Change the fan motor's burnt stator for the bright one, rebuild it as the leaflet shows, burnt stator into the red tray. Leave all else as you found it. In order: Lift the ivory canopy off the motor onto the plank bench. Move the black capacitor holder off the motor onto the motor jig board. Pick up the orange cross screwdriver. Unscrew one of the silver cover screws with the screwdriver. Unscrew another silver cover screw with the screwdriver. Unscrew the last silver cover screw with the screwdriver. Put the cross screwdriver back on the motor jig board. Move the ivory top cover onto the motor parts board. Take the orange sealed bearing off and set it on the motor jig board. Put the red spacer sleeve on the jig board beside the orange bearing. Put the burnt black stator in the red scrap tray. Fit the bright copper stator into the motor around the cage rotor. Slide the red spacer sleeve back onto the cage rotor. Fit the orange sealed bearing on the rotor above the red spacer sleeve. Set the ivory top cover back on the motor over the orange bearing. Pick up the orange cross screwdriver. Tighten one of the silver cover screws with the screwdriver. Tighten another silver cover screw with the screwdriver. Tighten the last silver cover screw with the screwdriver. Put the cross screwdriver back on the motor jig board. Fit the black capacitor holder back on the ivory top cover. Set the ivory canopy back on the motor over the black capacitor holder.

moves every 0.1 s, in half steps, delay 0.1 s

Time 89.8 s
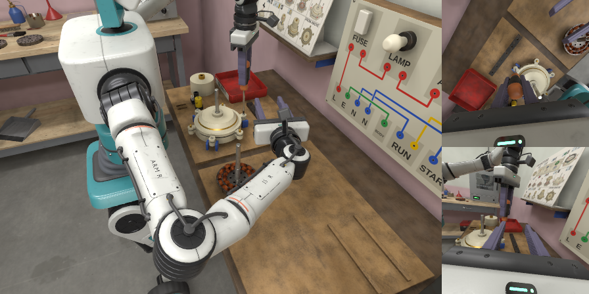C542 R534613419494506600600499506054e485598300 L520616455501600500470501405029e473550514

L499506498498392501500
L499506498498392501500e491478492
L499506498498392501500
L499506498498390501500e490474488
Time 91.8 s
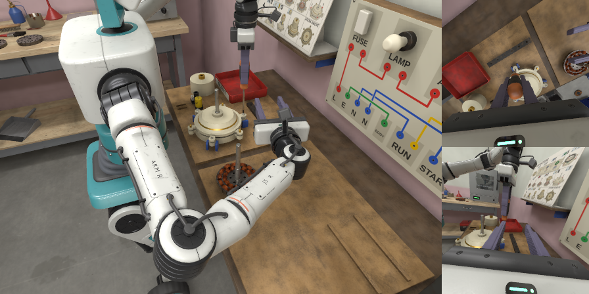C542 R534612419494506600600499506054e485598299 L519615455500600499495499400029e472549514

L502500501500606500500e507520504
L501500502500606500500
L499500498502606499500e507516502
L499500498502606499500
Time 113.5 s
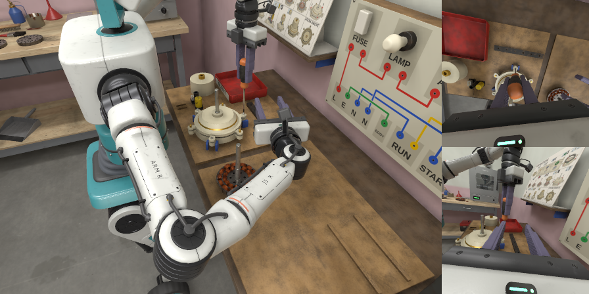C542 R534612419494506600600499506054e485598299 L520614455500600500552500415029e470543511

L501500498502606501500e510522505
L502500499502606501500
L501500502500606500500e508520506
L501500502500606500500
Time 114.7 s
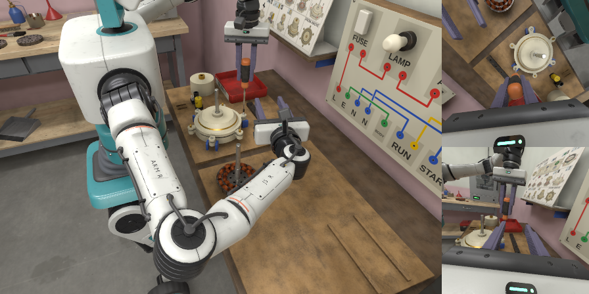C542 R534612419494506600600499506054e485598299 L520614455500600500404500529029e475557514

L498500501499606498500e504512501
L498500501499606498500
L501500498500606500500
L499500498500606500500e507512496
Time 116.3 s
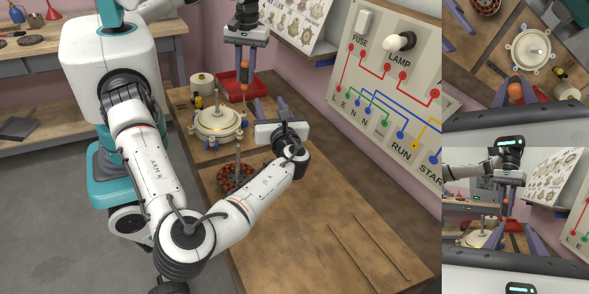C542 R534612419494506600600499506054e485598299 L520616455500600501404500528029e476559515

L500504500500394500500
L498504501500394500500e493482498
L500504500500394500500
L500504500500394500500
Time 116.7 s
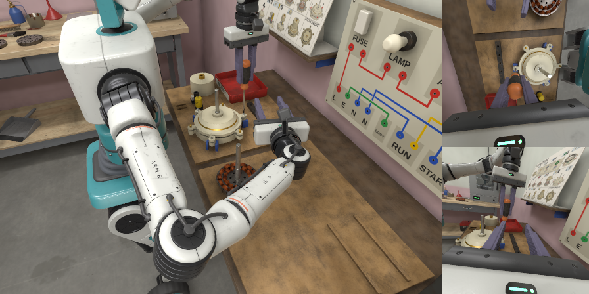C542 R534613419494506600600499506054e485598300 L520616455500600500413500451029e475555515

L500504500500394500500e492476494
L500504500500394500500
L499504498500394500500
L499504498500394500500e492478494
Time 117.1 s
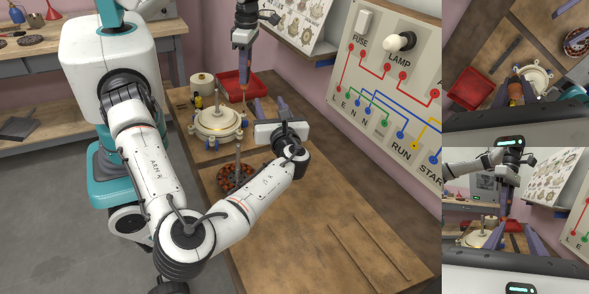C542 R534612419494506600600499506054e485598299 L520616455500600500474500403029e473550514

L499504498500394500500
L499504498500394500500
L499504498500394500500e489476491
L499504498500394500500
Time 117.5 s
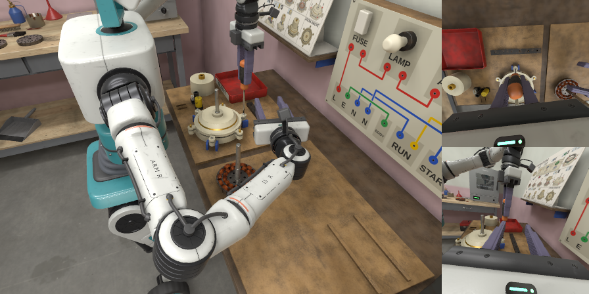C542 R534612419494506600600499506054e485597300 L520616455500600500542500409029e471546512

L500504500500394500500e488474487
L502504499500394500500
L502504499500394500500e487474485
L498504501499394498500
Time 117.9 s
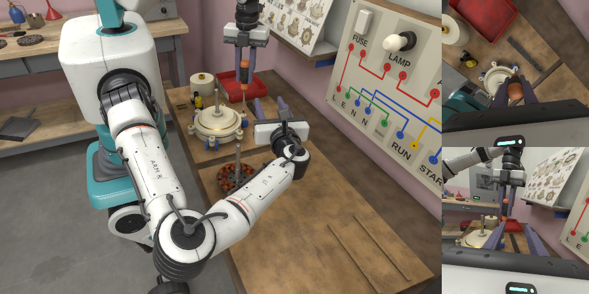C542 R534612419494506600600499506054e485598299 L520616455500600500594500467029e469540509

L498504501499402498500
L500504500500438500500
hold
hold
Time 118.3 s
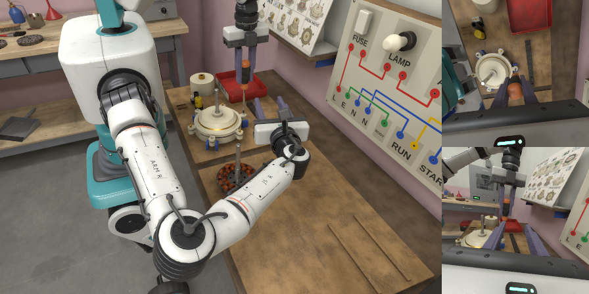C542 R534612419494506600600499506054e485598299 L520616455500600500595500532029e467536507

hold
L500494500e496492495
L497482497500502500500
L487464483500514500500
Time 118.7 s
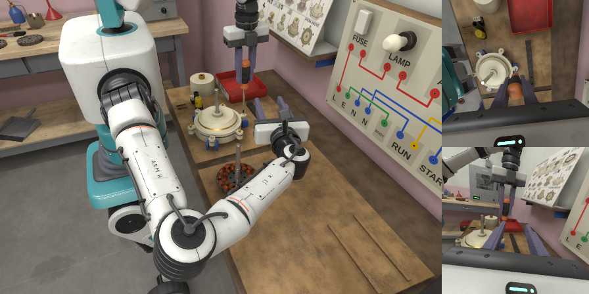C542 R534612419494506600600499506054e485598299 L520615455500600500595500532029e466535506

L472456469500526500500
L464466456500532500500
L459482452500534500500
L456492450500536500500
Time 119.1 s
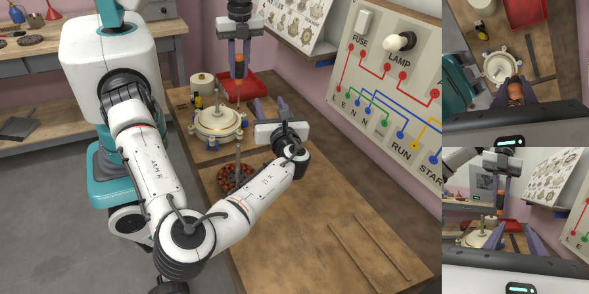C542 R534612419494506600600499506054e485598299 L513607447500600500599500513029e464532504

L456498448500536500500e500492479
L459500445501534502500e501492477
L459500447501534502500e504496478
L457504452498536501500e507500481
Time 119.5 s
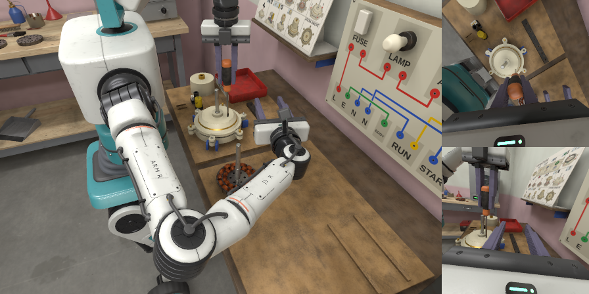C542 R534612419494506600600499506054e485598300 L504607436500600501599500486029e464530500

L457512452498536501500e507502481
L459520452500534500500
L464526456500532500500
L478524469499524502500
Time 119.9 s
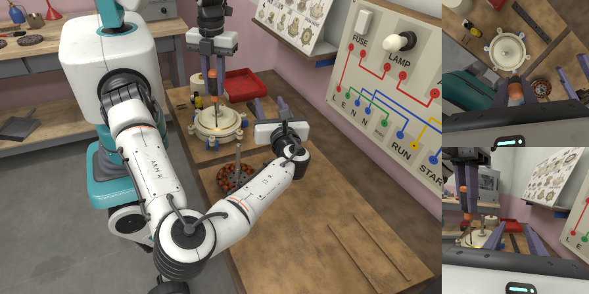C542 R534612419494506600600499506054e485598299 L494610426501600501592500460029e466531495

L486518481499522502500
L493510490500552500500
L497504497500588500500e521526508
L498500501500604500500
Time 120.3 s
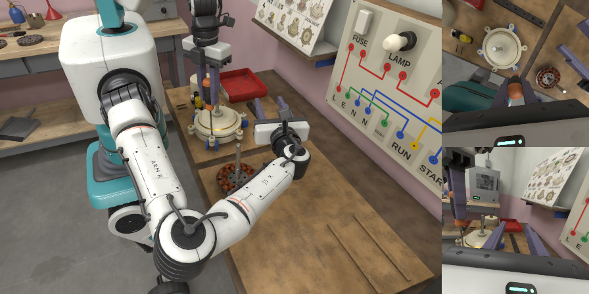C542 R534612419494506600600499506054e485598299 L491613422500600500573500432029e469534493

L500500500500606500500
L501502502500606500500
L501502502500606500500e518532505
L502500501500606500500
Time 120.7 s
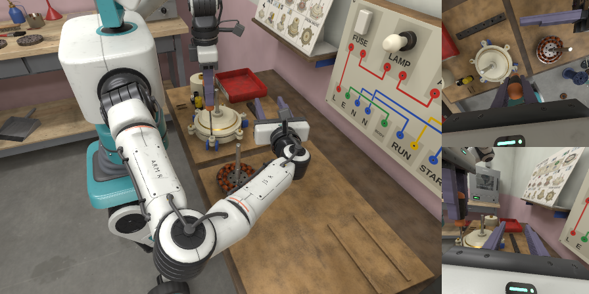C542 R534613419494506600600499506054e485597300 L491614422500600500502500400029e475542495

L499500498502606499500
L499502498502606499500e516530499
L500502500500608500500
L500500500500608500500
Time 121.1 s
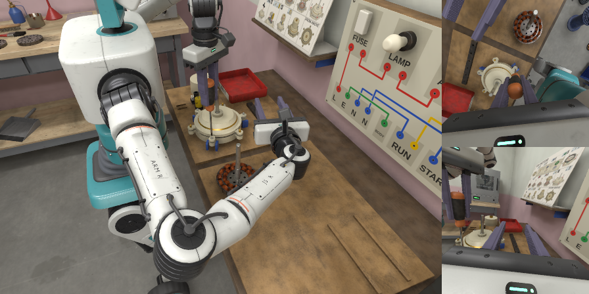C542 R534612419494506600600499506054e485598299 L491614422500600500437500423029e479549496

L501502502500606500500e512528499
L499502498502606499500
L500500500500608500500
L500502500500608500500e510526499
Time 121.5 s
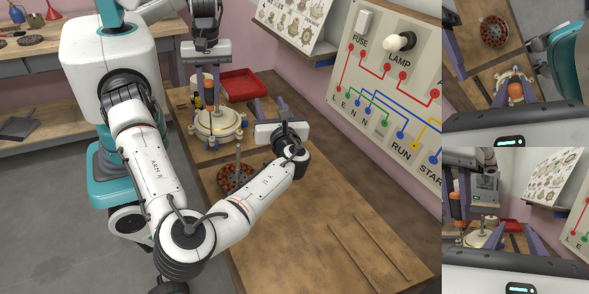C542 R534613419494506600600499506054e485598299 L491614422500600500400500503029e482556496

L501502502500606500500
L499500498502606499500e505514496
L499500498500608500500e499498498
L502500499500608500500e499498502
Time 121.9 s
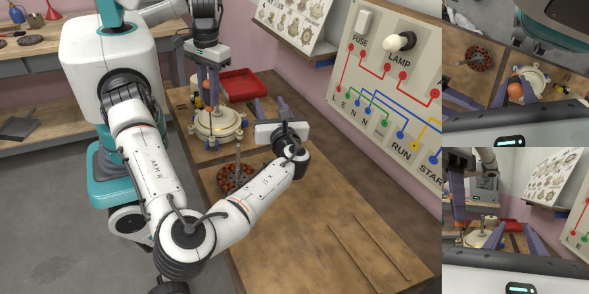C542 R534613419494506600600499506054e485598300 L491614422500600500434500575029e483561495

L500502500500606500500e499498502
L500502500500606500500e499498502
L500500500500608500500
L498500501500608500500e501502502
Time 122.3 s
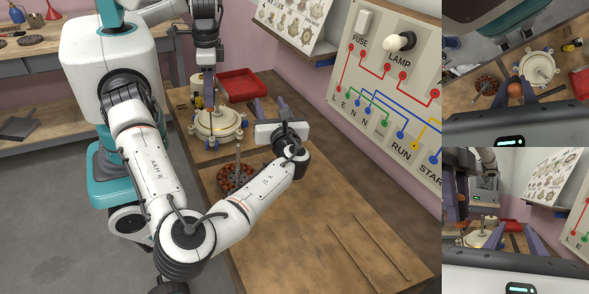C542 R534612419494506600600499506054e485598299 L492615422500600500508500600029e483560495

L500502500500600500500e497492503
L500500500500562500500
L500500500500522500500
hold
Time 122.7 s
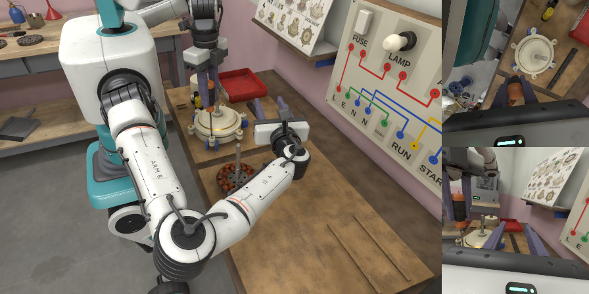C542 R534613419494506600600499506054e485598299 L491615422500600500562500579029e483560495

hold
L500506500
L501514502498492501500
L501510502498454501500
L502506501501412502500e492478502
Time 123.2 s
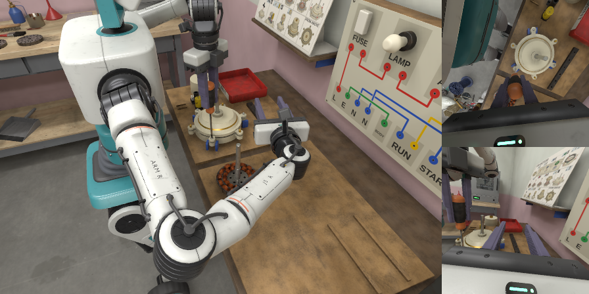C542 R534612419494506600600499506054e485598299 L491616422500600500560500580029e483561496

L502506501501394502500
L499506502500390500500
L498506501502388499500e490472501
L500504500502388501500
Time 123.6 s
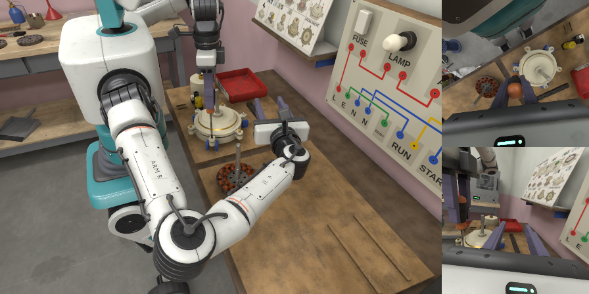C542 R534613419494506600600499506054e485598299 L492616422500600499492501600029e482557497

L501504502501390502500e487468498
L499504502500388500500
L496504501500388500500
L498504501501388502500e484466494
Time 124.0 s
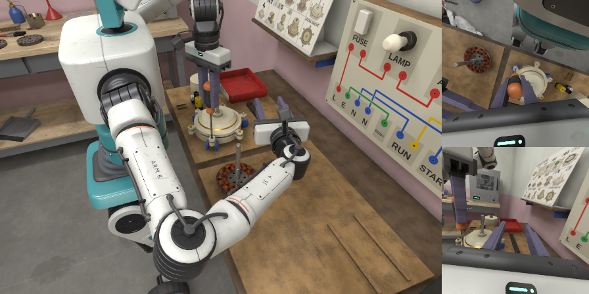C542 R534613419494506600600499506054e485598299 L492617422500600499428500570029e479550497

L498504501501388502500
L498504501501390502500
L500504500501390502500e480464489
L499504498501388502500
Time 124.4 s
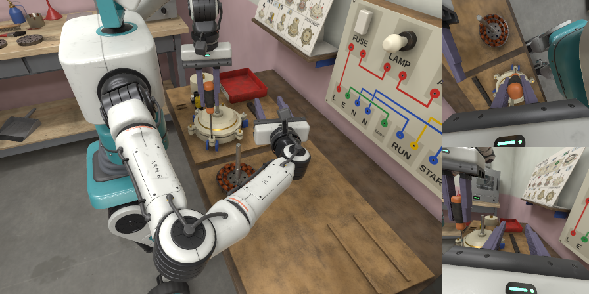C542 R534612419494506600600499506054e485598299 L491616422501600500401500483029e475543496

L500504500501388502500e477462486
L496504499500390500500
L498504499500390500500e472462483
L498504499500390500500
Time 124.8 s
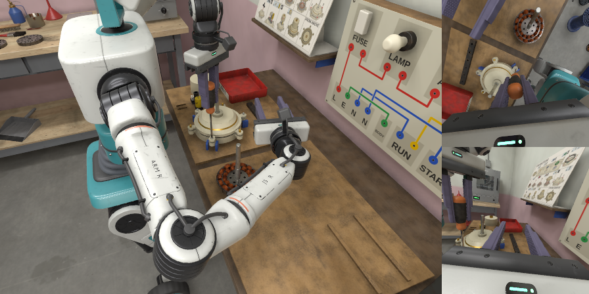C542 R534612419494506600600499506054e485597300 L491616422500600500446500416029e470534493

L499504498501390502500e470464476
L499504498501390502500
L498504499500388500500
L499504498500388500500e480480483
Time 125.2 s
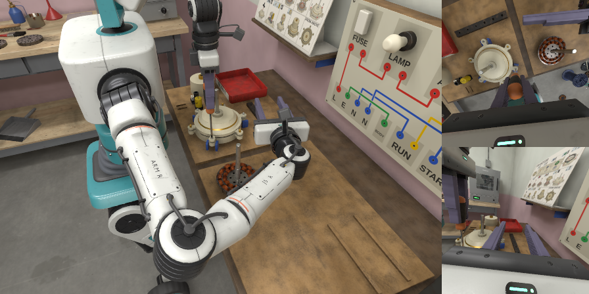C542 R534613419494506600600499506054e485598300 L491616422500600500525500403029e463527488

L499504498500390500500e493494492
L499504498500398500500e502504501
L501504502498436501500
L501504502498476501500
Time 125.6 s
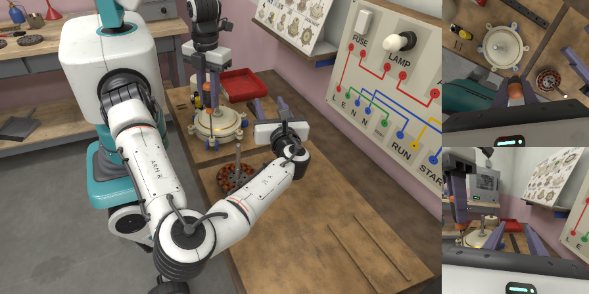C542 R534613419494506600600499506054e485598299 L491616422500600500583500444029e461524486

hold
hold
L500498500
L500490500500508500500
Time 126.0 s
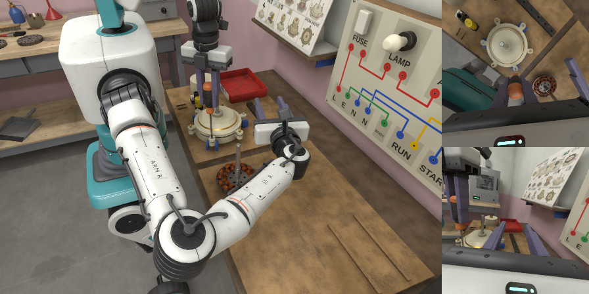C542 R534612419494506600600499506054e485598299 L491616422500600500592500461029e461524486

L498490501500544500500
L498496501500584500500
L501500502500602500500
L501500502500606500500e531534520
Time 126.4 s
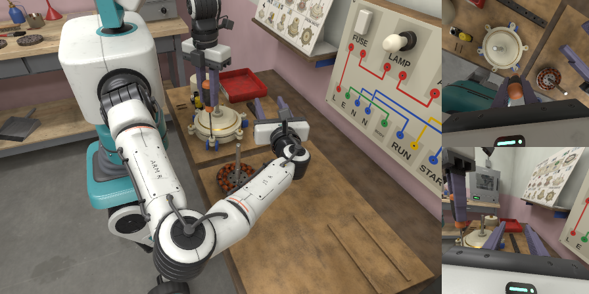C542 R534612419494506600600499506054e485598299 L491615422500600500581500441029e464527489

L500500500500606500500
L500500500500606500500
L501500502500606500500e524534512
L500498500502606499500
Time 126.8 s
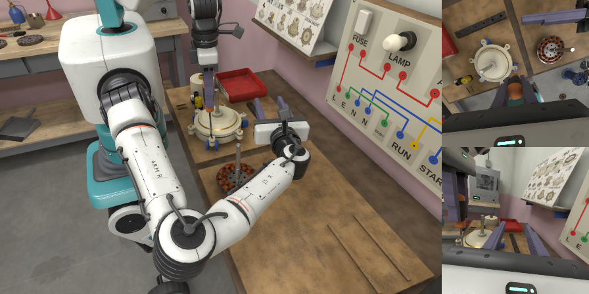C542 R534612419494506600600499506054e485597299 L491615422500600500513500401029e471536494

L499498498502606499500
L500500500500606500500e519534509
L500502500500606500500
L500500500500606500500
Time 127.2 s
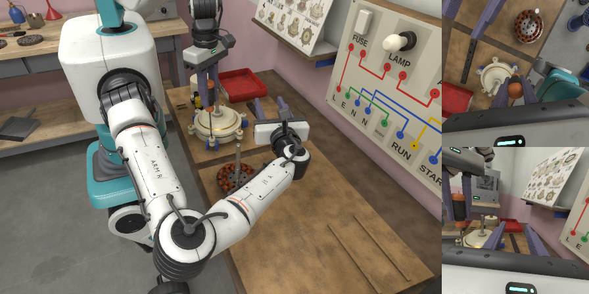C542 R534613419494506600600499506054e485598300 L491615422500600500430500429029e476543496

L502500499500606500500e516530504
L502500499500606500500
L502500499500606500500
L502500499500606500500e511528501
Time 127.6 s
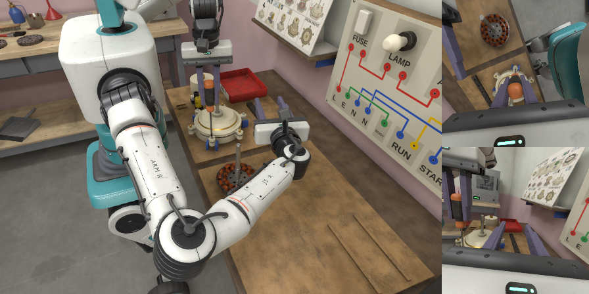C542 R534612419494506600600499506054e485597300 L492615422500600500400500501029e479550496

L500500500500606500500
L498500501499606498500
L498500501499606498500e510524499
L502500499500606500500
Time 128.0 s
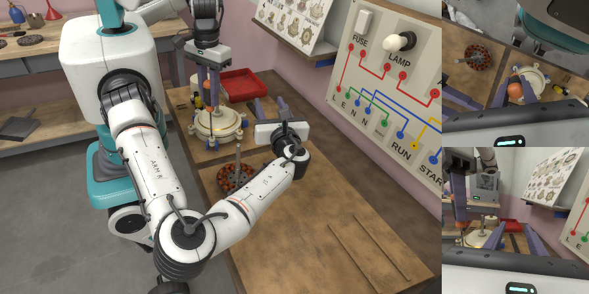C542 R534612419494506600600499506054e485598299 L492615422500600500431500573029e482557496

L500500500500606500500
L499500498500606500500e504514499
L501500498500606500500e498492499
L500500500500600500500
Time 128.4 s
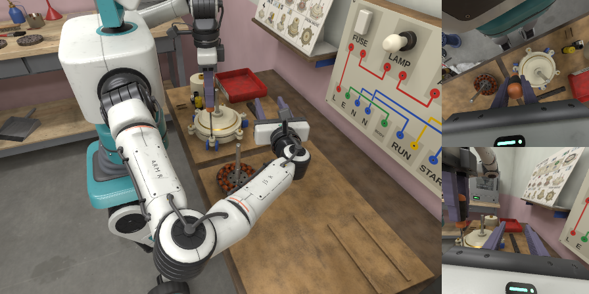C542 R534613419494506600600499506054e485598300 L492615422500600500505500600029e484562496

L499506498500562500500
L500512500500514500500
L500510500500458500500e495488506
L501504502500416500500e491474505
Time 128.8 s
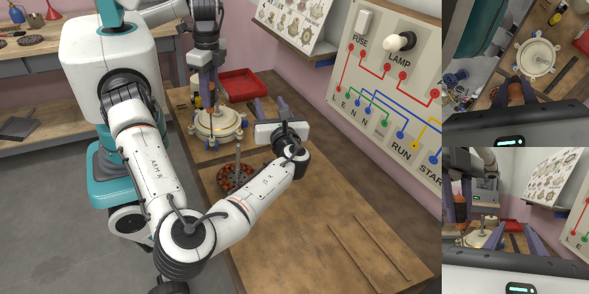C542 R534612419494506600600499506054e485598300 L492616422500600500549500587029e484563495

L499504502500396500500
L499504502500392500500
L499504502500392500500e491474498
L501504502501392502500
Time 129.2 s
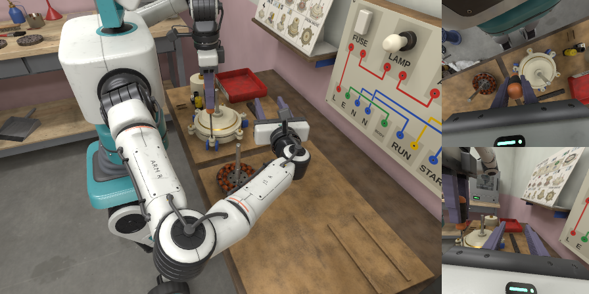C542 R534613419494506600600499506054e485598299 L492616422500600499481501598029e482558497

L500504500501392502500e489470497
L500504500501392502500
L501504502501390502500
L496504501500390500500
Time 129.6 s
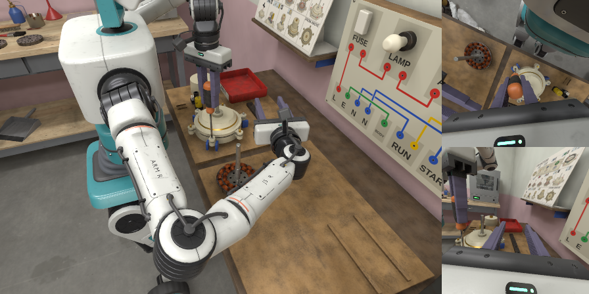C542 R534612419494506600600499506054e485598300 L492616422500600500416500554029e480552497

L496504501500392500500
L500504500501392502500
L499504498501392502500
L500504500501392502500e483468491
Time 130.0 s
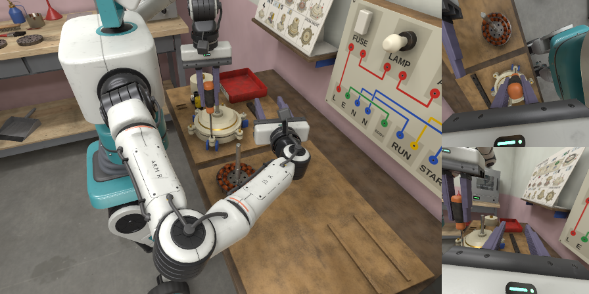C542 R534612419494506600600499506054e485598300 L491616423501600499401501487029e477546497

L498504499500392500500
L498504499500390500500e478464490
L498504499500390500500
L499504498501392502500e477464486
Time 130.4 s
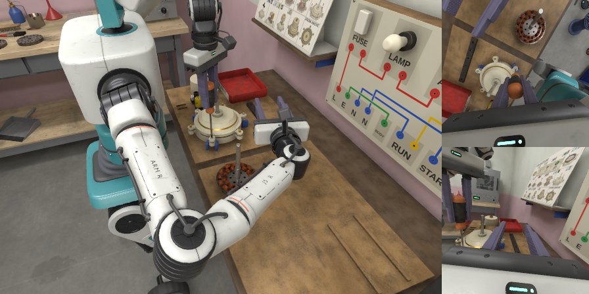C542 R534612419494506600600499506054e485598299 L491616422500600500450500414029e473539495

L500504500499392502500
L498504499500392500500e472464481
L498504499500392500500
L498506499500392500500e469464474
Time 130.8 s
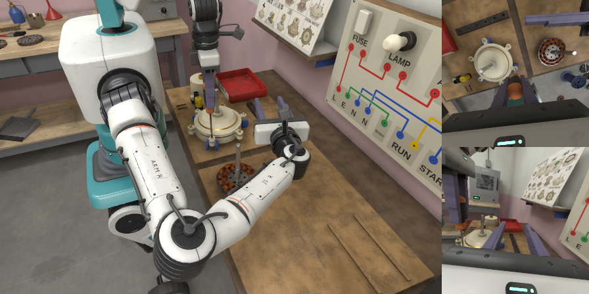C542 R534613419494506600600499506054e485598299 L491616422500600500528500404029e467531491

L499506498500390500500
L499504498500398500500
L499498498500436500500
L499490502498484501500
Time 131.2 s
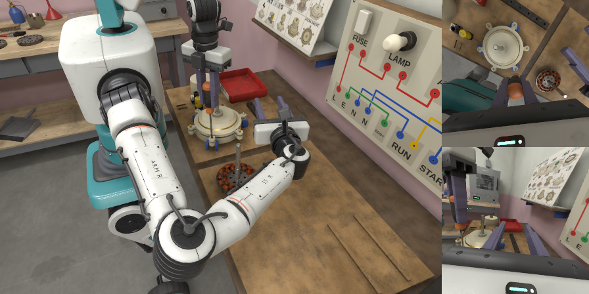C542 R534612419494506600600499506054e485598299 L491616422500600500588500452029e461524486

L501490502498540501500
L502494499501584502500
L502500499501602502500e534536523
L501500502500606500500
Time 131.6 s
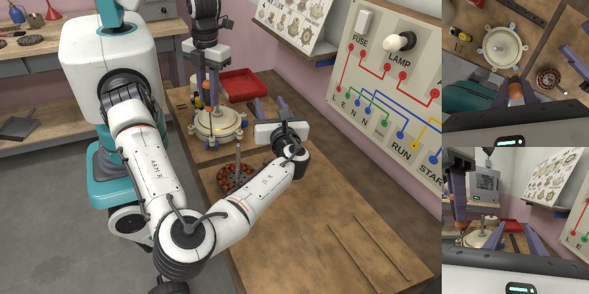C542 R534612419494506600600499506054e485598299 L491615422500600500580500441029e463527489

L497500503499606498500
L500500500500606500500e526534517
L501500502500606500500
L501500502500606500500
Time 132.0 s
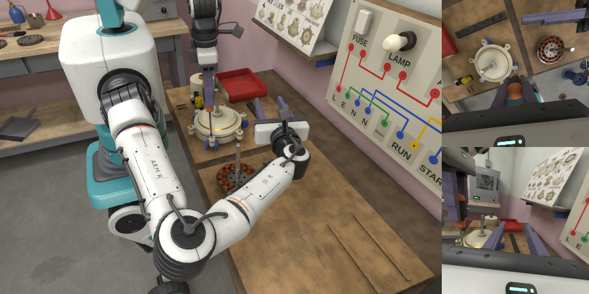C542 R534612419494506600600499506054e485598299 L491615422500600500513499401029e470535494

L502500501500606500500e521534508
L502500499500606500500
L501500498500606500500
L498500499501606498500e518530503
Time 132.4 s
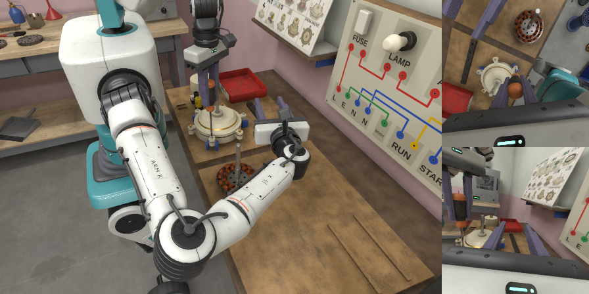C542 R534613419494506600600499506054e485598299 L491615423499600500430499429029e475543496

L499500502499606498500
L502500501500606500500e515528502
L502500499500606500500
L501500498500606500500
